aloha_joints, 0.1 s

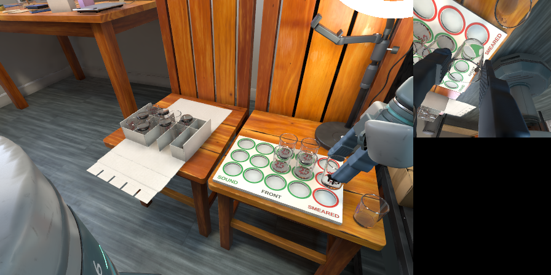R joints 2 70 74 14 52 -152, 617 23 541, -25 21 -95, -65 -76 1, 48. Torso joints 32. Base. Camera 249 -139 901, 31 72 -62, 90 -44 -7
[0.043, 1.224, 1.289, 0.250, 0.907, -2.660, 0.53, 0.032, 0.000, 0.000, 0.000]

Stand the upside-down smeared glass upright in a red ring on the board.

[0.043, 1.271, 1.271, 0.260, 0.864, -2.679, 0.47, 0.032, 0.000, 0.000, 0.000]
